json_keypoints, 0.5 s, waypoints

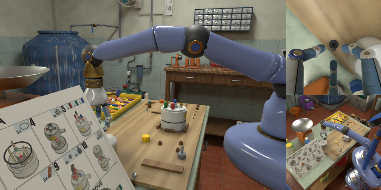R 591 345 69, 0 -1 -100, -66 75 -1, 42, tips 0 -29 146, 25 15 147, -25 15 147. Base. Camera 18 804 371, 60 -76 -25, -78 -62 1
{"arm": {"points": [591.1, 346.0, 189.1, 611.5, 321.1, 69.4, 570.6, 368.0, 68.8], "thumb": [0.0, -29.3, 146.5], "index": [25.1, 14.5, 146.6], "middle": [-25.2, 14.6, 146.9]}, "base": [0.0, 0.0, 0.000]}

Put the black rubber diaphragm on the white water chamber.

{"arm": {"points": [589.2, 344.5, 171.1, 600.6, 330.6, 51.3, 578.4, 356.1, 51.0], "thumb": [0.0, -14.0, 146.5], "index": [12.1, 7.4, 146.7], "middle": [-11.5, 6.9, 147.0]}, "base": [0.0, 0.3, 0.000]}
